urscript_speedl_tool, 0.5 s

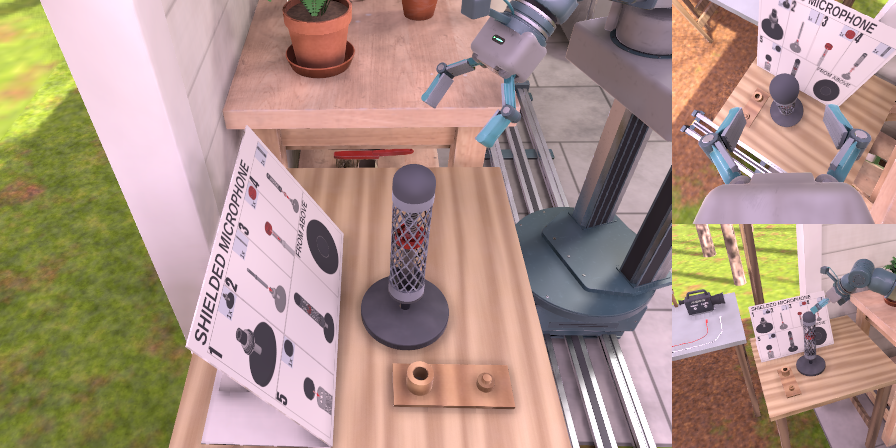R 132 423 591, -59 73 -36, -51 1 86, 96. Camera 794, -3 71 70, 100 4 0

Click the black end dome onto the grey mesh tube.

speedl(in_tool([0.000, 0.000, -0.027, 0.00, 0.00, 0.00]), a=5)
rq_move(0)
